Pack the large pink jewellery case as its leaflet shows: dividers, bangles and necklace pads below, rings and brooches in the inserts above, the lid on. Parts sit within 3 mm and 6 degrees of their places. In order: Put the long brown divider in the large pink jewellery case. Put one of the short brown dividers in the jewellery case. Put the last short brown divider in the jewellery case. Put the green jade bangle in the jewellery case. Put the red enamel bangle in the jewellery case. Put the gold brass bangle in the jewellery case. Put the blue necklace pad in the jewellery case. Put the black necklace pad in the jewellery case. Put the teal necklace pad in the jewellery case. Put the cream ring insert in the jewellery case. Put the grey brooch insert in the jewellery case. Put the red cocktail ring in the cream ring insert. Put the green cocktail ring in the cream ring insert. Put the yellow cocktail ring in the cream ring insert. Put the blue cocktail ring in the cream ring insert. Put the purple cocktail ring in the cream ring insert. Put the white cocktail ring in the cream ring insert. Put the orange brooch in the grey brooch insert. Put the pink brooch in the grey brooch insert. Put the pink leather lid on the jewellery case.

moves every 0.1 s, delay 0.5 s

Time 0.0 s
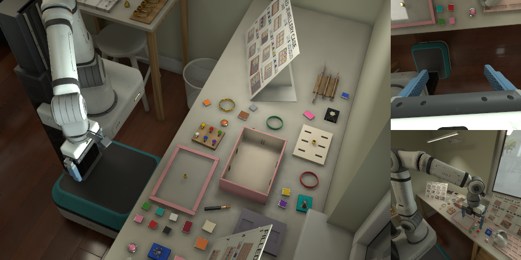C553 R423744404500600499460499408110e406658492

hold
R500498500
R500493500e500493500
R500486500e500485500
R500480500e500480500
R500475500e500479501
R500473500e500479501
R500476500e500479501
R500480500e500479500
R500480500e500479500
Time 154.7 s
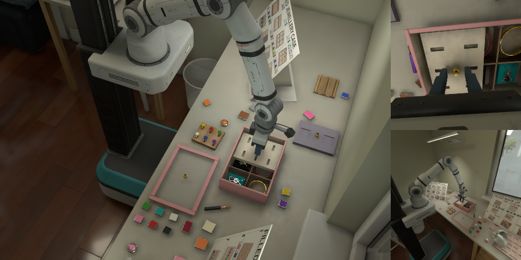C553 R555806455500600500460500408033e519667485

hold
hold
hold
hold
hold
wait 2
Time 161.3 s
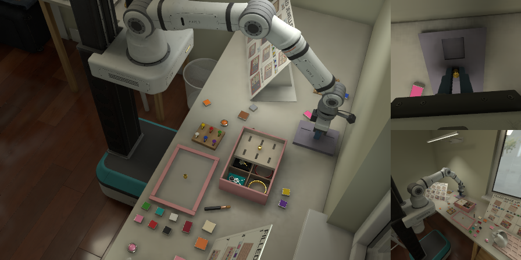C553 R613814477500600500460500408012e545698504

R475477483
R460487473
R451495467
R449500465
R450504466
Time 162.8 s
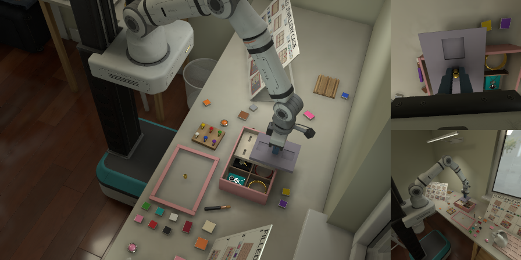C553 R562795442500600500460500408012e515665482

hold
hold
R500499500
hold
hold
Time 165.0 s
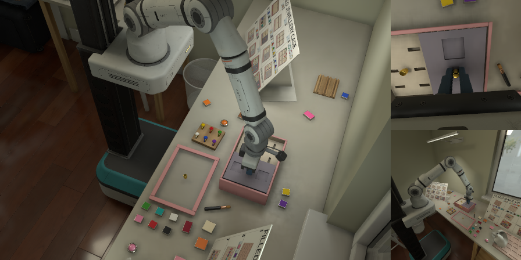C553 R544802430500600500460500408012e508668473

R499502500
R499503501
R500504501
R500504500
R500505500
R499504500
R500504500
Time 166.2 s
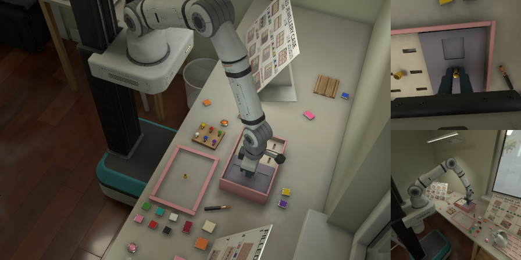C553 R544806430500600500460500408012e509671472

R499500500500500500512
hold
hold
R500500501
hold
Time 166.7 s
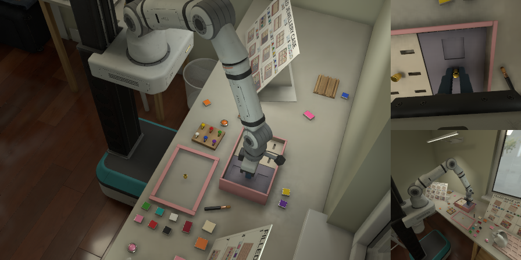C553 R544807430500600500460500408013e510672472

hold
hold
R500493500
R499486501
R496477506500497500500
R493473512501493500500
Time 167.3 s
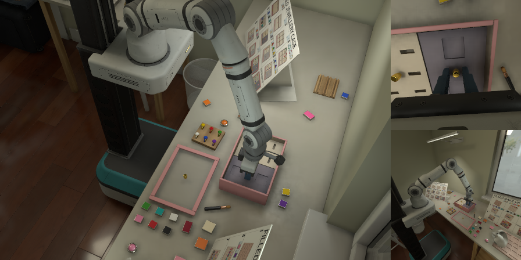C553 R544807430500600500460500408024e510672472

R487480523501483500500
R481491532500475500500
R478498537500470500500
R478501539500469500500
R478503539501469500500
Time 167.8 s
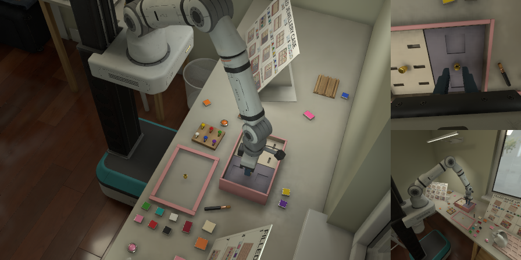C553 R542797433500600500468500405024e507664475

R477505539501469500500
R477505538500469500500
R477505538500469500500
R478505538501469500500
R478505538501469500500
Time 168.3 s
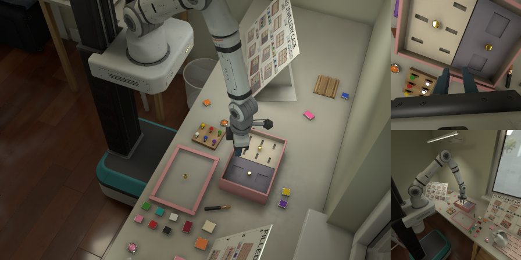C553 R532797452500600500517500402024e504654483

R479504536500471500500
R481504532500474500500
R486503523500480500500
R491502515501488500500
R496501507501494500500
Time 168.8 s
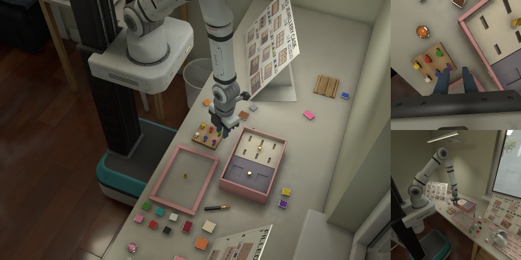C553 R520800472500600500568500427024e504650488

hold
R500500500500500500500
hold
hold
R500508501
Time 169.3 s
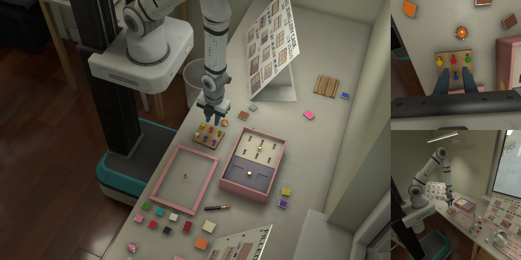C553 R514801483500600500588500452024e505650491

R499516502
R500524502
R500528501
R500524500
R500515500
R500507500
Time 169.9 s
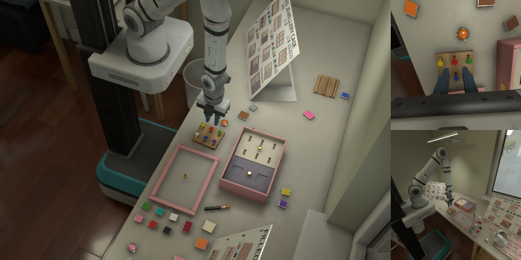C553 R514804484500600500588500452024e508653489

hold
hold
R500499500500500500482
hold
hold
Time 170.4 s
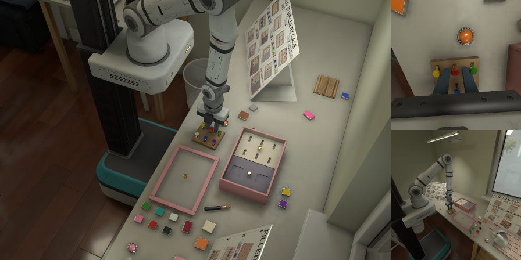C553 R514815484500600500588500452024e514663484

hold
hold
hold
R500494500
R500486500
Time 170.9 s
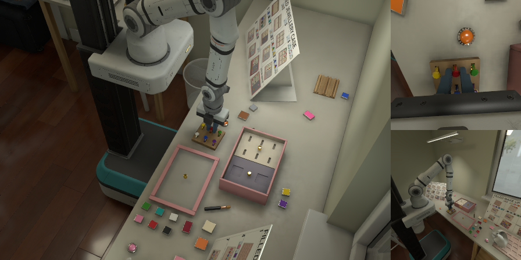C553 R514815484500600500588500452014e514663484

R499474500
R501464499
R511456495500499500500
R525455490500498500500
R540467483500497500500
R551482478501497501500
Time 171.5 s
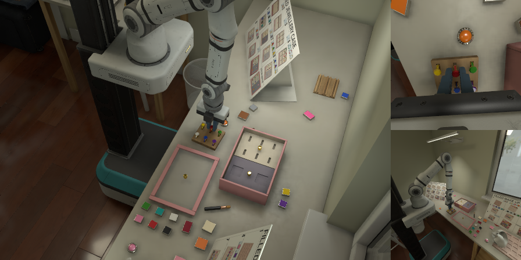C553 R514809484500600500588500452014e511657487

R556496475501497501500
R554505476500497500500
R542516482500497499500
R529524488500498499500
R515526494499499499500
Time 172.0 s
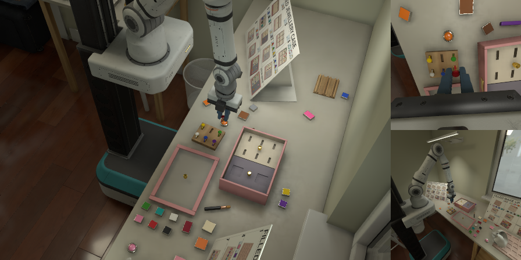C553 R533790476499600500590501456014e504644498

R505521498499499499500
R499511500
hold
hold
hold
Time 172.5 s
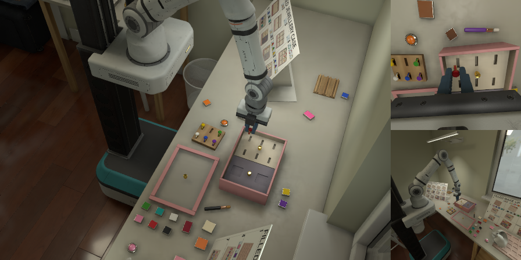C553 R549799468499600500591501459014e515656493

hold
R500501500
R500502500499500498500
R500502500499500497500
R499501500499500496500
R500502500499500497500
R500504500
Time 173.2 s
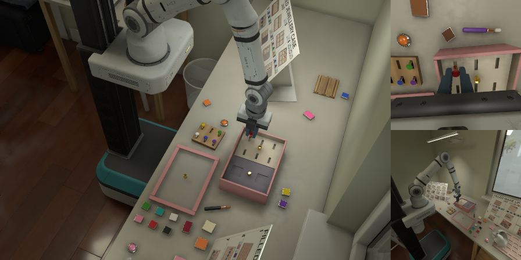C553 R549802468500600500592500460014e517658492

R500506500
R500506500
R500505500
R500504500
R500504500
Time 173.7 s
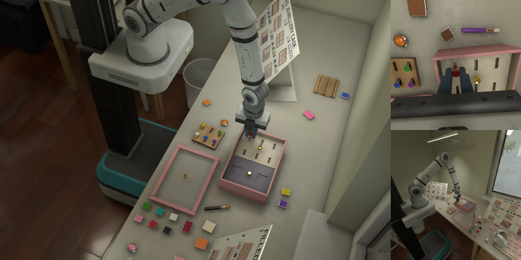C553 R549803468505600498591495460014e516659492

hold
R500500500500500500515
R500500500500500500508
hold
hold
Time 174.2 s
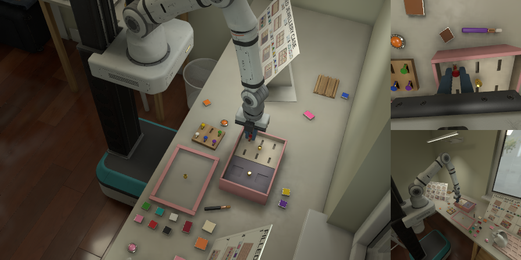C553 R549806468505600498591495460014e518661491

hold
hold
hold
hold
R500493500
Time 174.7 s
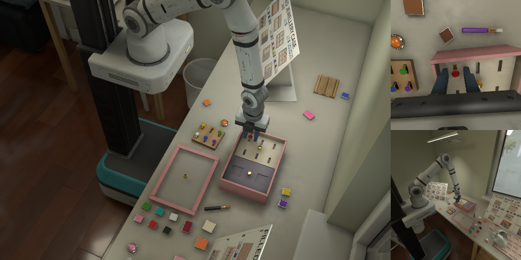C553 R549806468505600498591495460022e518661491

R499486501
R492479503
R483477507500501501504
R469486513501503501500
R456498518501504502500
R452507519501505503500
R456509518501504503500
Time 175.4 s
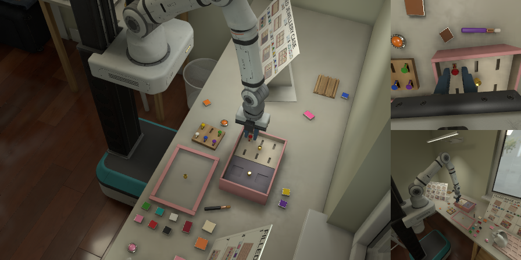C553 R549802469505600498591495460022e515657493

R468507513501503502500
R481504508501502501500
R491502504
hold
R500500500500500501500
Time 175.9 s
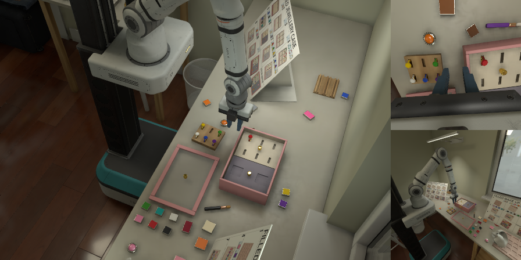C553 R529800477502600499589498454026e508651493

R500500500
hold
hold
R500508500
R500517500
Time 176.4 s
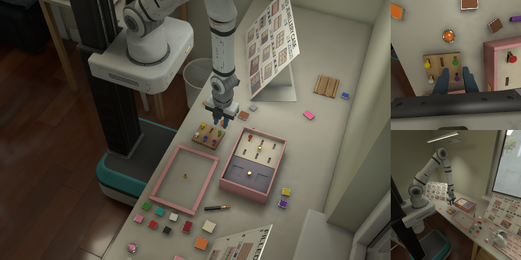C553 R522801480500600500588500452026e508651492

R500525500500499500500
R500528500
R500523500
R500515500
R500507500
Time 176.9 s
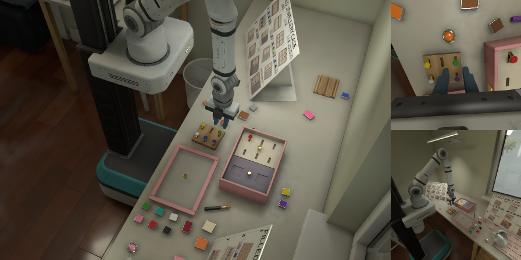C553 R522804480500600500588500452026e510654490

hold
hold
R500500500500500500480
hold
hold
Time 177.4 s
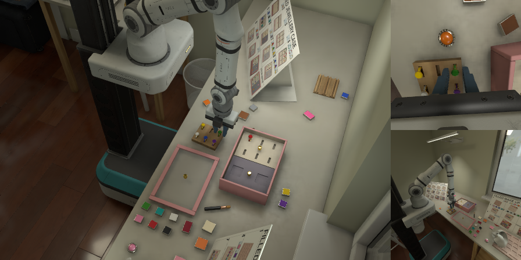C553 R522815480500600500588500453026e516663485

hold
hold
hold
hold
hold
R500493500
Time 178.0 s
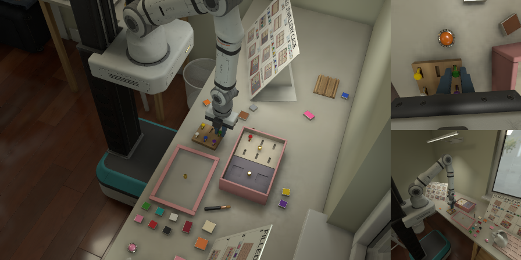C553 R522815480500600500588500453014e516663485

R500485500
R500473500
R502463499
R513456495500499500500
R528455489500498500500
R544468482500497500500
R554484477500497500500
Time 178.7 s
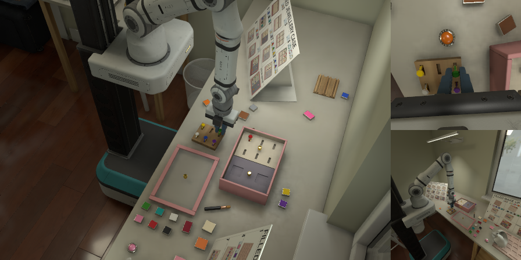C553 R522809480500600500588500453014e512657488

R558497475501497500500
R556504477500497500500
R545515482
R531524487500498499500
R516526493500498499500
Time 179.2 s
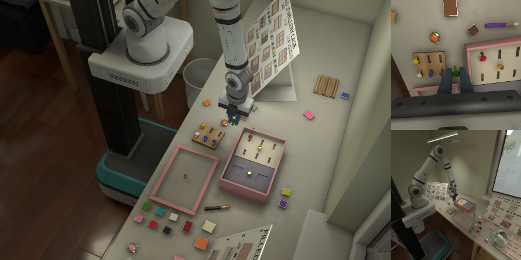C553 R542790471500600500590500456014e507647497

R505521497
R500511500
hold
R499500500
hold
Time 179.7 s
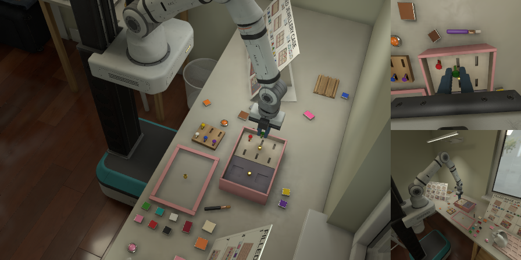C553 R559799464500600501592501460014e519661492

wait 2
R500501500500499499500
R500502501499499498500
R499503501499500497500
R499503500499500497500
R499504499499500498500
R500505500
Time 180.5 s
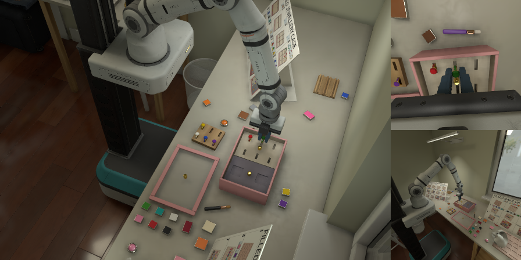C553 R560802464501600500592499460014e520663491

R500505501
R500506501
R500506500
R500505500
hold
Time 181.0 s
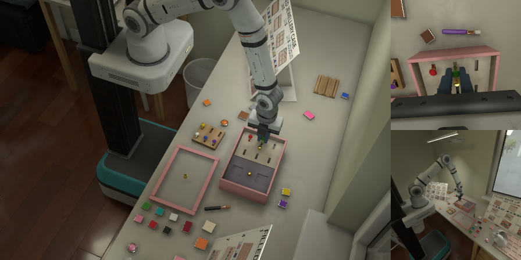C553 R559804464504600498592495461014e520663491

R500501500500500500514
R500501500500500500508
hold
hold
hold
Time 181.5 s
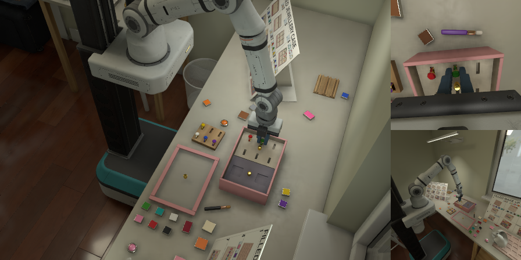C553 R559807464504600498592495461014e521665490

hold
hold
hold
R500493500
R498485501
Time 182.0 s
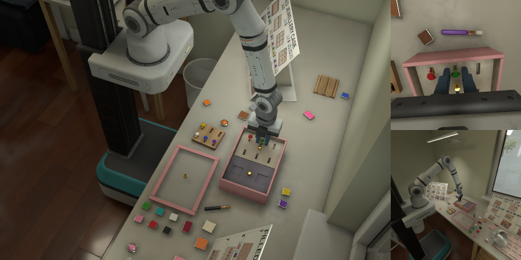C553 R559807464505600498592495461022e521665490

R491476504
R481473508500501501504
R466481515501502501500
R452494522501503501500
R445502525501503501500
R444505525501503502500
R445507525501503502500
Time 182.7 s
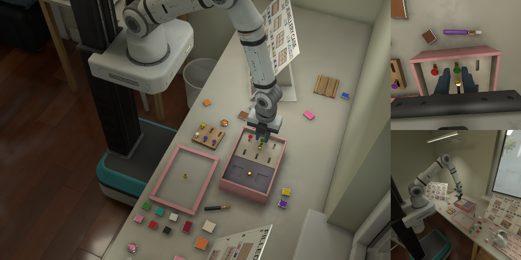C553 R556798466504600498592495460022e516657493

R446507525
R447507523500502502500
R452506521500503502500
R465505516
R479503511501501501500
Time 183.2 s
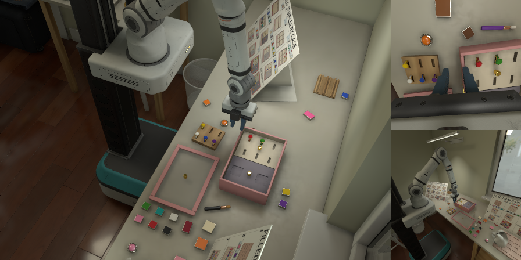C553 R531798477502600499590498456026e508649494

R490502505
hold
hold
hold
hold
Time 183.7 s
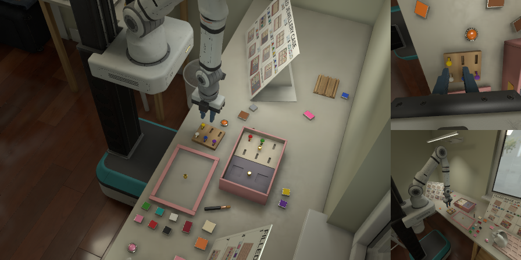C553 R507801488500600499588499452026e504649491

R500508500
R500516500
R500524499500499500500
R500527499
R500523500
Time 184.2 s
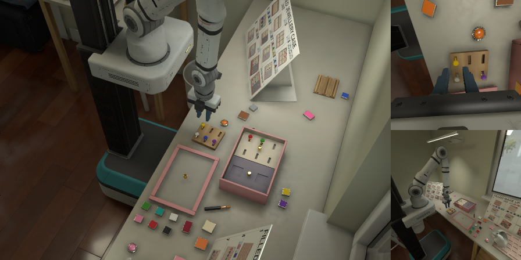C553 R506801488500600500588500452026e504649490

R500515500
R500507500
hold
hold
R500500500500500500480
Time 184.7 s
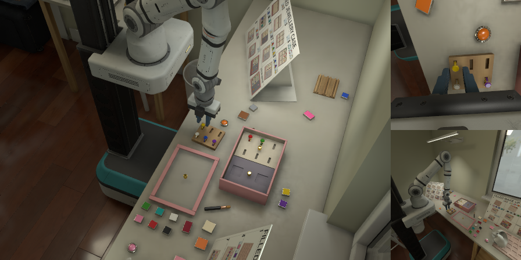C553 R506812488500600500588500453026e512661483

hold
hold
hold
hold
hold
hold
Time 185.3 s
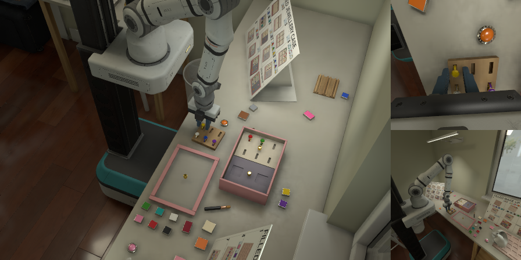C553 R506815488500600500588500453019e513663482

hold
R500493500
R500485500
R500472500
R503463499
R516457493
R531458486500499500500
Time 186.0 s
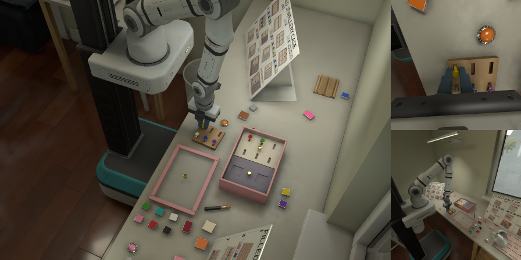C553 R506814488500600500588500453014e512662482

R546469480500498500500
R555483476500498500500
R560493474500498500500
R561498473500498500500
R560500473500498499500
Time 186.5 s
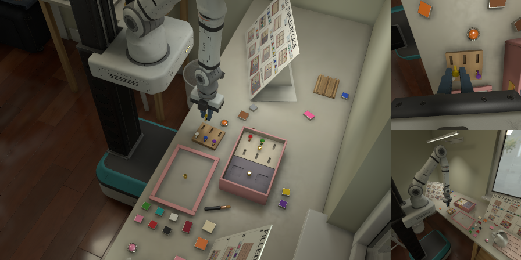C553 R515793484500600500588500453014e501644496

R559501474500498499500
R558503475500498499500
R554507476500498500500
R543515481500498500500
R531523486
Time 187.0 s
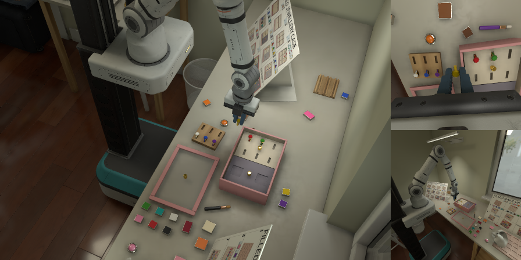C553 R544790471500600500590501457014e509648497

R516525493499499499500
R505521498
R500512500
hold
hold
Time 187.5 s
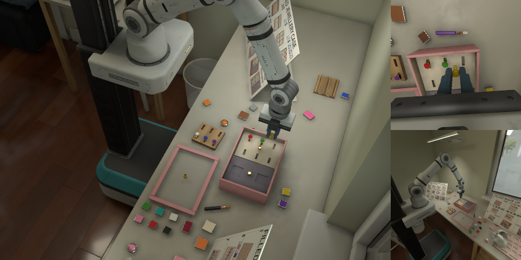C553 R569796460499600501591501460014e522664492

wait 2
R499500500500500499500
R499501500
R499502500499500498500
R499503500499500498500
R499503500
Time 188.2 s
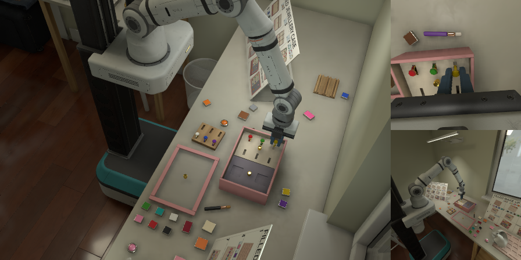C553 R570802459500600500592500460014e524668491

R500504500500500499500
R500505500
R500506500
R500506500
R500505500
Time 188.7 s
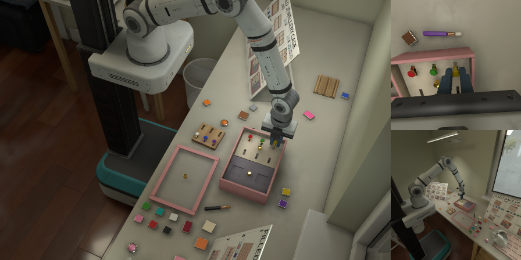C553 R570803459502600499592497460014e524668491

R500503500
hold
R500501500500500500514
R500501500500500500508
hold
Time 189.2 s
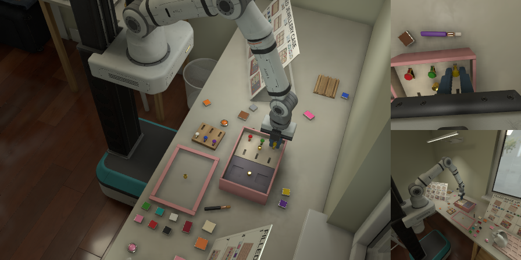C553 R570806459503600499592497460014e525670490

hold
hold
hold
hold
hold
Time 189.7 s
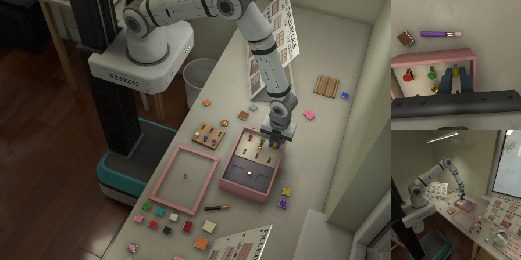C553 R570807459503600499592497460022e525670490

R499492500
R497484501
R488476503
R475474505500501501504
R458482509500502501500
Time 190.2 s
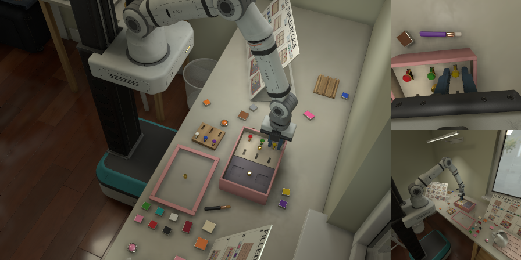C553 R570807459503600499592497460022e525670490

R445494512501502501500
R439502514501503501500
R438506514501503501500
R438507514500503501500
R438507514500503501500
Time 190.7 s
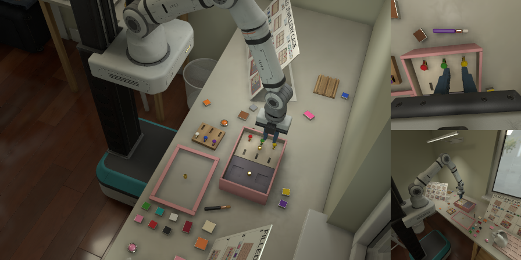C553 R559796462503600499591497459026e517659492

R441507513501502501500
R446506512501502501500
R460504509500502501500
R475503506500501501500
R488502503
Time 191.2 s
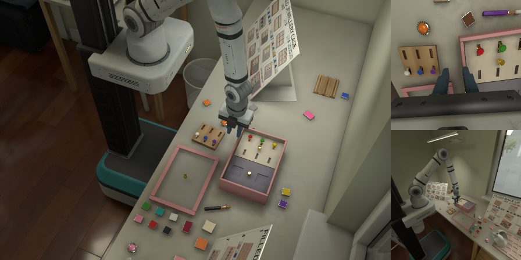C553 R527799469502600499589498454026e505651489

hold
hold
hold
hold
R500508500
